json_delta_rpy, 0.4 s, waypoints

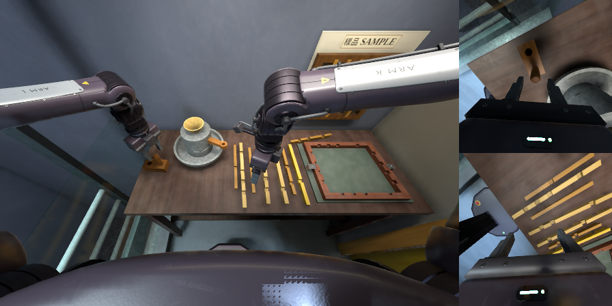R 396 -100 180, 0 0 -100, 90 -44 0, 90. L 511 310 116, 0 0 -100, 87 -49 0, 50. Base. Head 0 53. Camera 130 1 617, 60 0 -80, 0 -100 0

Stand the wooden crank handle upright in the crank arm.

{"right": {"position": {"x": 0.5, "y": 0.1, "z": 0.0}}, "left": {"position": {"x": 1.4, "y": 2.1, "z": -38.6}, "rotation": {"roll": -0.1, "pitch": -0.1, "yaw": 0.1}, "grip": 0.09}, "base": {"forward": 0.2, "left": -0.5, "turn_left": 0.0}}
